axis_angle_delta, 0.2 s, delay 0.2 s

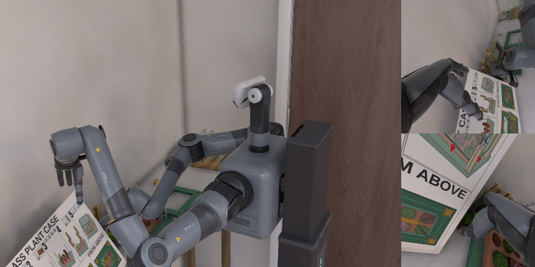R 480 249 38, 0 0 -100, 100 0 0, 26, tips 17 24 124, 25 67 125, 6 66 125, -13 41 60. L 450 400 333, 1 -1 -100, -76 64 -1, 96, tips 17 13 122, 29 -106 123, 6 -107 125, -18 -107 121. Camera -452 1290 1015, 44 -81 -39, -88 -47 -3

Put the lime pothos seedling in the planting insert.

right position: 0.0 0.0 5.5; gripper: 1.1; thumb: 0.1 0.9 -0.2; index: 0.0 -0.4 -0.1; middle: 0.0 -0.5 -0.2; ring: 0.0 0.1 -0.1
left position: 0.0 0.0 0.0
